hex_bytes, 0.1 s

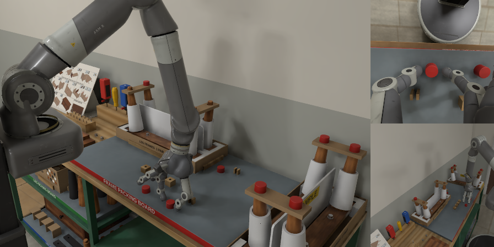R -47 683 976, -17 98 -8, -72 -7 69, 43, tips 0 -34 176, 30 125 157, 0 32 178, -30 124 157. Base. Camera 1515, 0 39 92, 100 0 0

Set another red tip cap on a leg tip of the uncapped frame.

80080080080B800809C278008467FD8008008008007CB801800800800800800800
